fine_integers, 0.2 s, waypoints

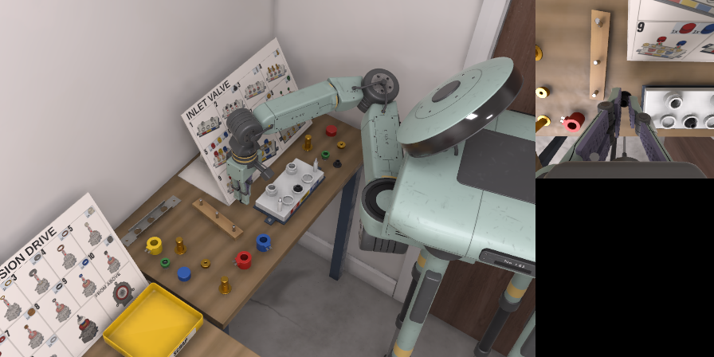R 605 -65 860, 1 0 -100, -26 -97 0, 10. Base. Camera 175 967 2178, 22 -63 -75, -94 -35 2
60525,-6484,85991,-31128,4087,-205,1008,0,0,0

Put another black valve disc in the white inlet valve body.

56166,-9844,87420,-31159,4084,-27,45,-14,-16,-1
